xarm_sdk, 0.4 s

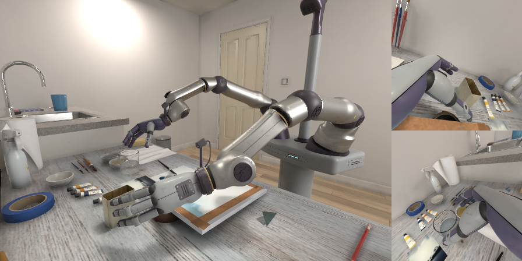R 823 -136 119, 56 51 -66, 68 -73 1, 95, tips 17 -3 138, 27 106 138, 6 110 138, -17 108 134. L 862 232 83, 57 -70 -44, -80 -59 -10, 106, tips 17 13 135, 28 -115 137, 6 -116 138, -18 -116 134. Camera 903 674 337, -39 -90 -21, -92 40 -1
right.set_servo_cartesian([822.8, -136.3, 119.3, 179.3, -49.1, 43.5])
right.set_gripper_position(762)
right.move_thumb(16.5, -3.4, 138.0)
right.move_index(27.5, 105.6, 138.3)
right.move_middle(5.5, 109.9, 138.1)
right.move_ring(-16.9, 108.0, 133.9)
left.set_servo_cartesian([861.8, 232.4, 82.6, -167.6, -63.3, -64.6])
left.set_gripper_position(850)
left.move_thumb(16.6, 12.6, 135.3)
left.move_index(28.4, -114.7, 137.3)
left.move_middle(5.5, -115.9, 138.2)
left.move_ring(-17.6, -116.0, 133.7)

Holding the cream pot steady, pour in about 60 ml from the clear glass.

right.set_servo_cartesian([847.8, -120.4, 92.1, 179.8, -44.0, 44.0])
right.set_gripper_position(685)
right.move_thumb(16.5, 5.5, 139.8)
right.move_index(27.2, 99.2, 138.9)
right.move_middle(5.5, 105.9, 138.1)
right.move_ring(-16.9, 107.3, 133.9)
left.set_servo_cartesian([884.0, 200.6, 71.1, -175.6, -67.2, -58.5])
left.move_thumb(16.6, 12.9, 135.4)
left.move_index(28.1, -115.1, 137.2)
left.move_middle(5.5, -116.3, 138.1)
left.move_ring(-17.4, -116.1, 133.8)
